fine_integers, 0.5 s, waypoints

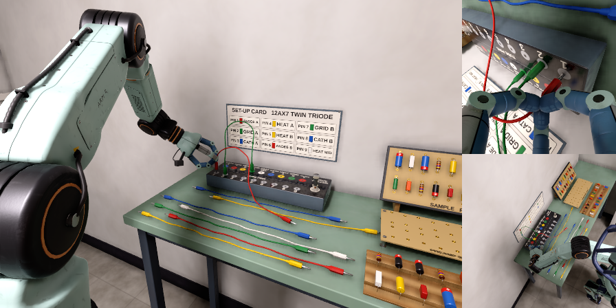R 551 252 96, 58 -55 -61, 46 83 -31, 0, tips 0 -6 133, 7 5 130, -6 7 133. Base. Camera -66 -344 428, 71 61 -34, 64 -76 -3
55078,25170,9615,3989,22629,-6243,0,0,-580,13252,703,452,13041,-600,670,13322,0,0,0

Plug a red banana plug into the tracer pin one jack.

54795,25333,8792,3114,26807,-4440,863,0,1023,11852,-1001,-557,11354,1496,-838,11120,0,-2,1
